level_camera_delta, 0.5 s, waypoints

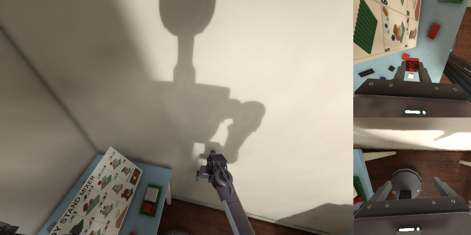R 178 725 269, 0 100 0, 99 0 -10, 110. L -337 690 -42, 0 100 0, 98 0 -19, 30. Base. Camera 873, 0 68 74, 100 0 0

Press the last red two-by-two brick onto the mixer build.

R500500500500500500500 L620558632500499500488 B500500500
